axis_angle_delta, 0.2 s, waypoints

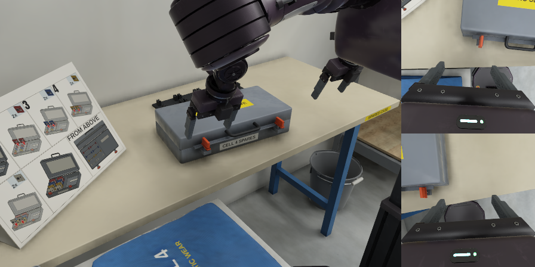R 298 -122 156, 37 0 -93, -5 -100 -2, 100. L 279 327 172, 34 1 -94, -4 -100 -2, 100. Base. Camera -371 738 638, 73 -43 -53, -51 -86 0

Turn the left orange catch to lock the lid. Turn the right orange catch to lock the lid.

done
